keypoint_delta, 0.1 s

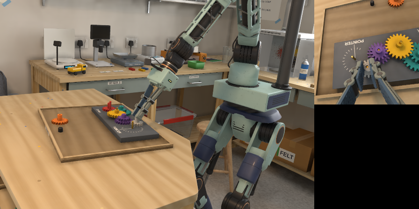R -36 369 1123, -50 81 -31, -53 0 85, 15. Camera 441, 2 28 96, 100 -8 0

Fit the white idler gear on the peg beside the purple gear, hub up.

R500500500492501512508501488
